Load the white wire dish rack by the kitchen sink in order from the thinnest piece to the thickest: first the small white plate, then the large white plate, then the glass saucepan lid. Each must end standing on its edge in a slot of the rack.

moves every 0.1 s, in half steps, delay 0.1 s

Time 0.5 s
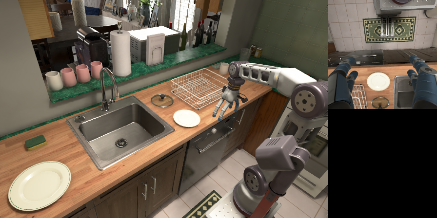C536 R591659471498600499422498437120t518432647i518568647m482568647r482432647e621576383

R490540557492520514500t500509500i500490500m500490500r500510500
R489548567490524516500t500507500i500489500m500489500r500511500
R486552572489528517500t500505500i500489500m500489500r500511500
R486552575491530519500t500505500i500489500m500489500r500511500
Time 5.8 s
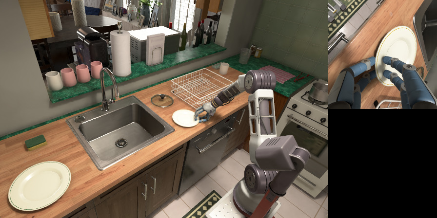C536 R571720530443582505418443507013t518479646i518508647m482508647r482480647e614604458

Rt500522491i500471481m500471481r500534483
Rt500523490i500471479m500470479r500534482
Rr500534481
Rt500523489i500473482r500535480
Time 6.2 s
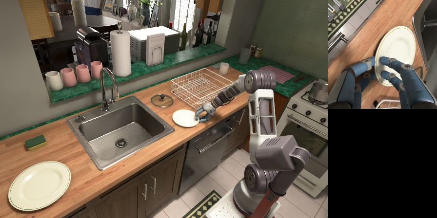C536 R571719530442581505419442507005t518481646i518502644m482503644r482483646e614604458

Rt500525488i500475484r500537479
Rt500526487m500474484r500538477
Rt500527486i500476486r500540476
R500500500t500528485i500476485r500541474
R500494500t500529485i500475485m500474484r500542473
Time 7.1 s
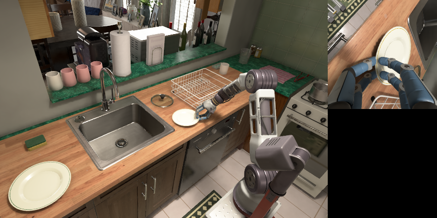C536 R571714531443582505418443507001t519483646i518500642m482500643r482484647e614602456

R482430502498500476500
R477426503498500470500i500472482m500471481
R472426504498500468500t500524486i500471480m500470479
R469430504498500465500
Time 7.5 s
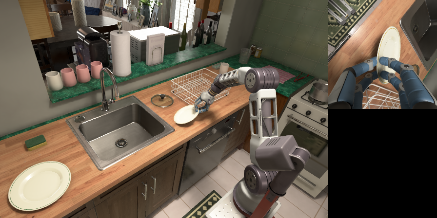C536 R567699531458591504410458508000t519486644i518501643m482502644r482488645e610597448

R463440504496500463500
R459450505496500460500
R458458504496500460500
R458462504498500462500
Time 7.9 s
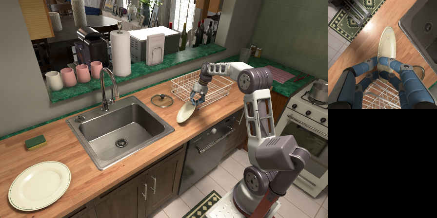C536 R559687532484599501402484508000t519487644i518500643m482502644r482488645e601596445

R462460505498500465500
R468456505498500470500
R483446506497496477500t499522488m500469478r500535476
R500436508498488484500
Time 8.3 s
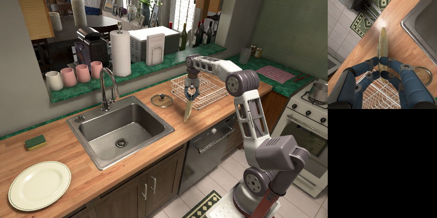C536 R552678532508600500401508508000t519488643i518501644m482502644r482489644e590602448

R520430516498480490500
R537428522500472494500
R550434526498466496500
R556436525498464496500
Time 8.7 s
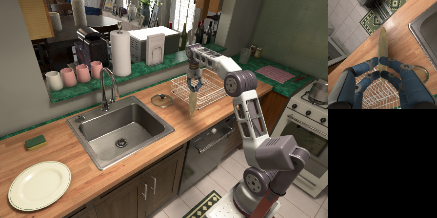C536 R558663536515599501402515491000t518487643i518501644m482502644r482489644e589603450

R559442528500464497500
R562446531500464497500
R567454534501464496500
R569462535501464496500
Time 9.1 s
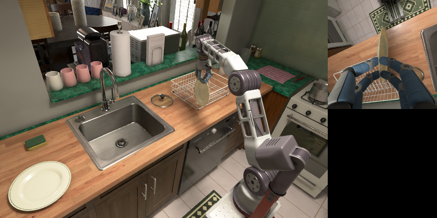C536 R571651543516599505408517464000t518487643i518501644m482502644r482489644e594603452

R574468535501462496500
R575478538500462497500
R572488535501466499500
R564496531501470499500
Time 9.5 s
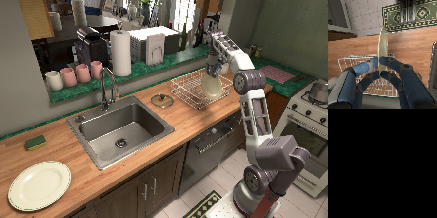C536 R587645551516598511422519441000t518487643i518501644m482502644r482489644e601604455

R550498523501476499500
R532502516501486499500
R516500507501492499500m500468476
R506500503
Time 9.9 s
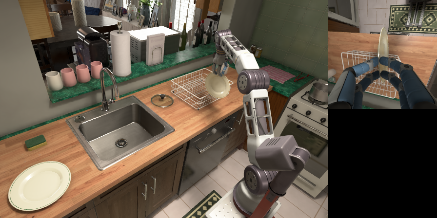C536 R597645556515598514432520430000t518487643i518501644m482502644r482489644e606604457

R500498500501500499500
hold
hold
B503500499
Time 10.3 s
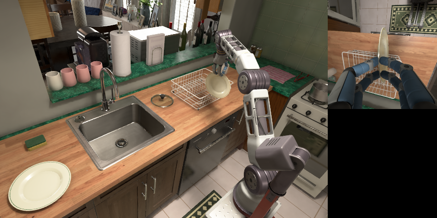C536 R597645556515598515433521429000t518487643i518501644m482502644r482489644e606604456

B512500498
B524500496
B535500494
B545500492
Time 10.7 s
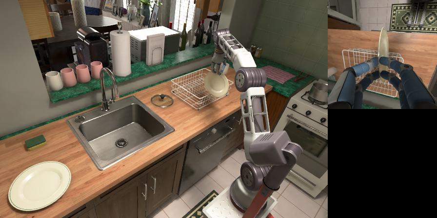C536 R595645562515598514432521430000t518487643i518501644m482502644r482489644e604604460

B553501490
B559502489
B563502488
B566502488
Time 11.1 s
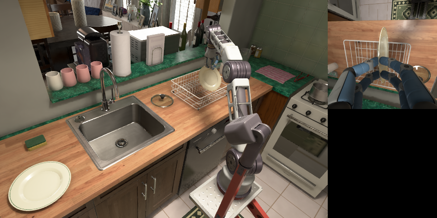C536 R586645582516598514430521432000t518487643i518501644m482502644r482489644e593604479

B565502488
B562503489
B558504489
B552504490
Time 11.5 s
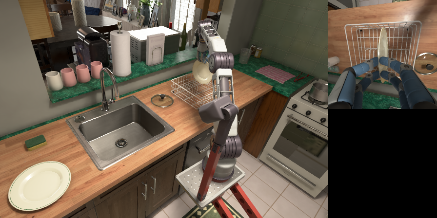C536 R577645603516598513428521434000t518487643i518501644m482502644r482489644e580604503

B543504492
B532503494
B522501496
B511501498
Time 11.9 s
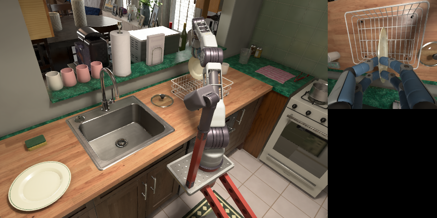C536 R570645619517598513426521436000t518487643i518501644m482502644r482489644e570604519

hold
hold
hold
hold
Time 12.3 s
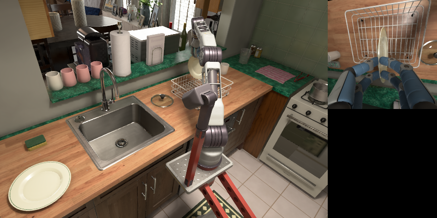C536 R570645621517598513426521436000t518487643i518501644m482502644r482489644e569604521

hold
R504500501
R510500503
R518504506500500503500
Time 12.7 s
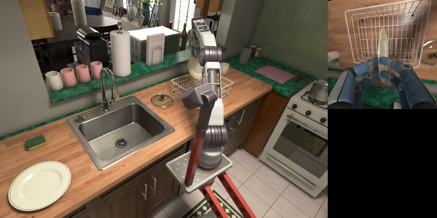C536 R570645621517598513426521436000t518487643i518501644m482502644r482489644e569604521

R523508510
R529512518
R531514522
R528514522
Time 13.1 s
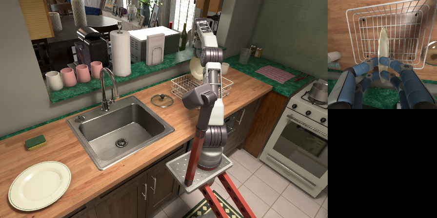C536 R575647624515598513425520436000t518487643i518501644m482502644r482489644e571606523

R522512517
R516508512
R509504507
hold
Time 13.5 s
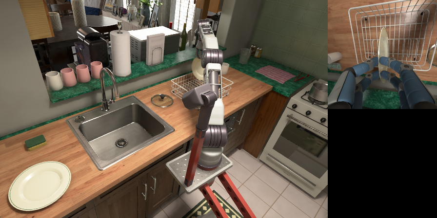C536 R580650628515598513425520436000t518487643i518501644m482502644r482489644e574609527

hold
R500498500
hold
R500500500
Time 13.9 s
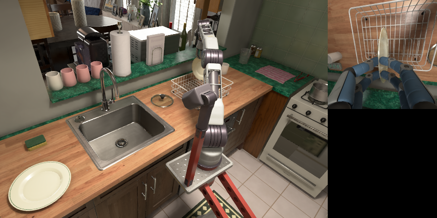C536 R580650628516598513425520436000t518487643i518501644m482502644r482489644e574610528

R495502496
R493506492502502501500
R492516491502504501500
R492528491500504503500
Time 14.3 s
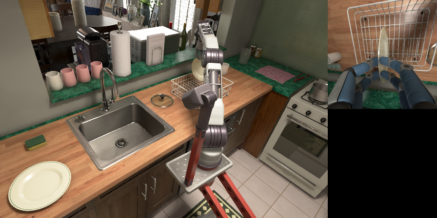C536 R579651627515598514425520437000t518487643i518501644m482502644r482489644e573608526

R492536494
R496536495499502502500
R497540498498502503500
R497542498498500503500
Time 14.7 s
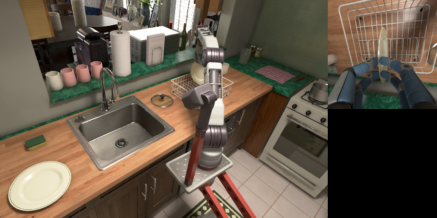C536 R578660626514598512423519439000t518487643i518501644m482502644r482489644e573606524

R498542499498500503500
R500540500496500505500
R503538502495500506500
R505534504494500505500
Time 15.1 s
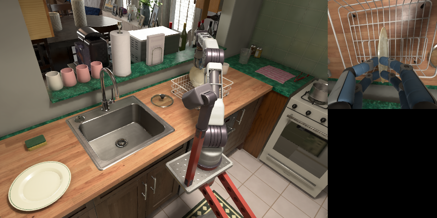C536 R578669626510599510423514438000t518487643i518501644m482502644r482489644e574607525

R508524506494500505500
R508516506495500506500
R508512506496500505500
R506510505496500505500
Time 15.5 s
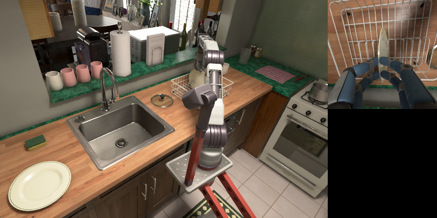C536 R579674627506600506422509438000t518487643i518501644m482502644r482489644e576611528

R505512504496500505500
R502512504
R500512503
R500512500
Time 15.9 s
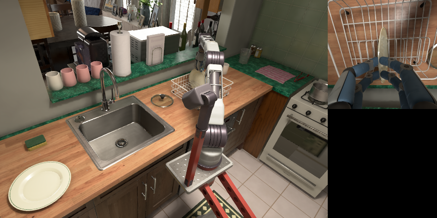C536 R580674628504600504422506438000t518487643i518501644m482502644r482489644e577613530

hold
hold
R500500500500500500500
hold
R500500500
hold
R500498500
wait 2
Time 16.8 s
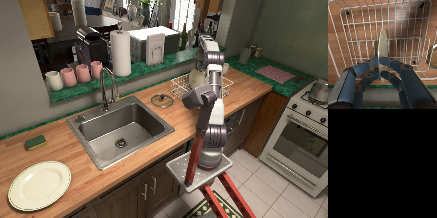C536 R580674628504600504422506438000t518487643i518501644m482502644r482489644e577613530

hold
Rt500520489i500472481m500468477r500533478
R500500500t500510496i500486493m500483491r500518492
Rt500499500i500499500m500499500r500501500
Ri500501500m500501500r500499500
hold
Rt500500499i500501499m500500499
Rm500501499r500500499
Rt500495500i500506500m500506500r500495500
Rt500488502i500516501m500515501r500490501
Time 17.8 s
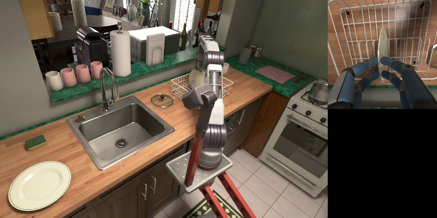C536 R580674628504600504422506438003t518485643i518503644m482505644r482486644e577613530

Rt500488503i500519502m500518502r500489502
Rt500493503i500515502r500493502
Rt500499501r500498501
hold
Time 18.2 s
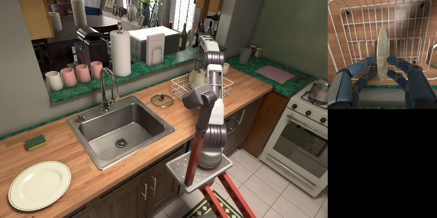C536 R580674628504600504422506438031t518473646i518520646m482521646r482476646e577613530

Rt500502500
Rt500502500
Rt500503500
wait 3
R500504500t500499500i500501500r500499500
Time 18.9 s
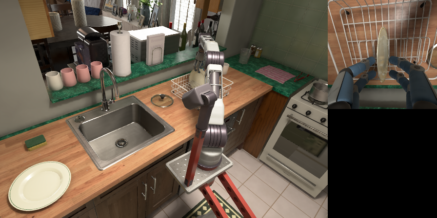C536 R580674628504600504422506438030t518477646i518523646m482523646r482476646e577613530

R501504498499500502500
R501490498
R501474498
R498458496
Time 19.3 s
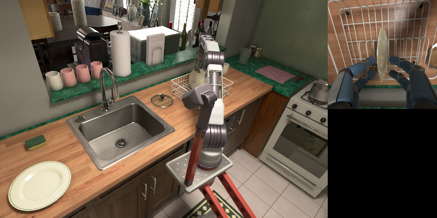C536 R580673627504600504422505438032t518476646i518524646m482523646r482476646e577613530

R497452490499500502500
R494454472498502503500
R491462453495504506500
R486474431493506509500
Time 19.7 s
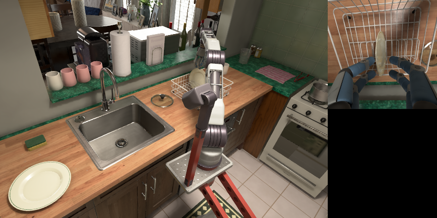C536 R579664623502600503421503438032t518476646i518524646m482523646r482476646e577611528

R484488417490508510500
R480494406491508511500
R480498406491508511500
R479498403490510513500
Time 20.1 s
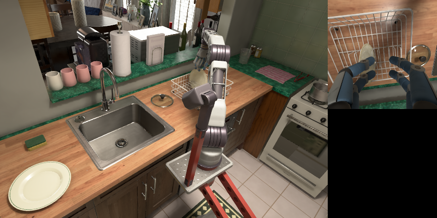C536 R575661604494600497418493443032t518476646i518524646m482523646r482476646e577598514

R479498403490510513500
R481496404491508511500
R480498408491508511500
R481498417493506512500
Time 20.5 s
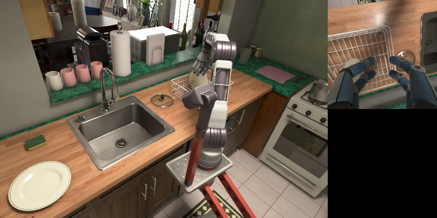C536 R571661583485598491415483449032t518476646i518524646m482523646r482476646e577587497

R486498431494506511500
R491500453495504506500
R495500471496502505500
R497500488
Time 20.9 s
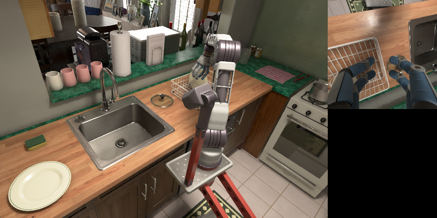C536 R568660570478597489415476453032t518476646i518524646m482523646r482476646e577582485

hold
R500500500
hold
hold
B500500504
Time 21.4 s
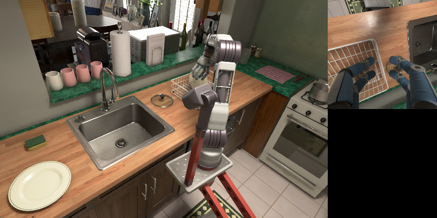C536 R567660569478597488415475454032t518476646i518524646m482523646r482476646e578582483

B500500512
B501500521
B501500529
B501500537
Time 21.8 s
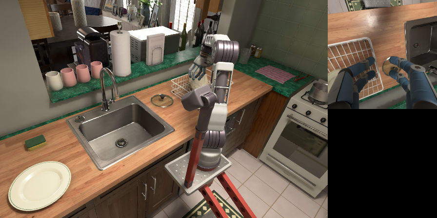C536 R559660567478597487417475450032t518476646i518524646m482523646r482476646e574582482

B502500544
B502500551
B502500558
B502500564
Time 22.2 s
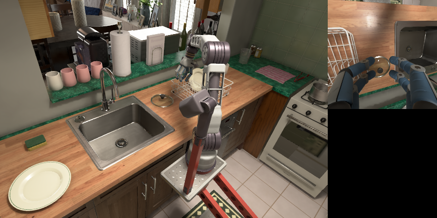C536 R535660558480597484425475439032t518476646i518524646m482523646r482476646e563582477

B503499569
B503499573
B503500576
B503499579
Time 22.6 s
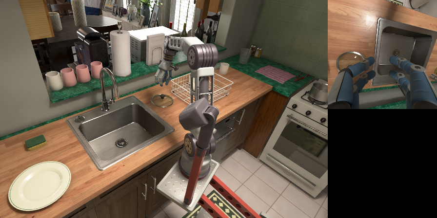C536 R501660538484597480440475424032t518476646i518524646m482523646r482476646e546582465

B503499581
B503499583
B503498583
B503498581
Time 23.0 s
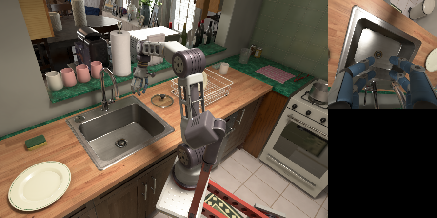C536 R468660506489597477460475412032t518476646i518524646m482523646r482476646e529582447

B503498580
B503498577
B502498574
B502499569
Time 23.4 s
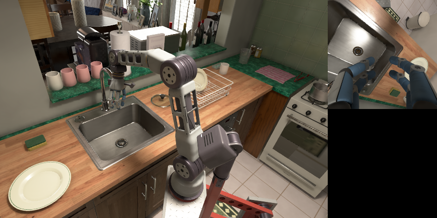C536 R444660470495597475482475405032t518476646i518524646m482523646r482476646e518582426

B502499565
B501498559
B501498552
B501499545
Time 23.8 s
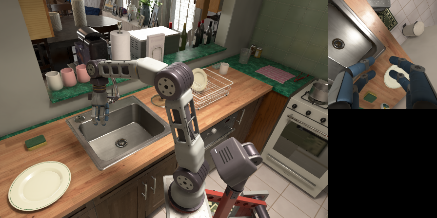C536 R433660437500597475501475403032t518476646i518524646m482523646r482476646e513582407

B501499538
B501499531
B500499522
B500499514
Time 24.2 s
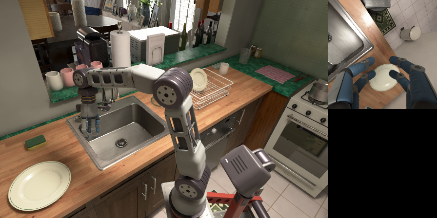C536 R429660417503597475511475404032t518476646i518524646m482523646r482476646e512582396

hold
hold
hold
hold
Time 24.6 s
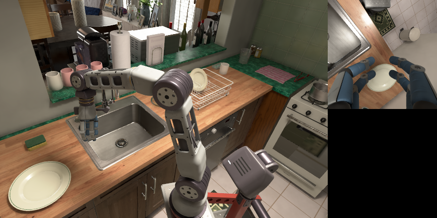C536 R428660415503597475513475404032t518476646i518524646m482523646r482476646e512582394

hold
R493506502498500499500t500502500i500498500m500499500r500502500
R482514505496502499500t500505499i500492498m500492498r500508498
R466528509494504500500t500500501i500499500m500499500r500501500
R453538511492506500500t500502499i500497499m500497499r500504499
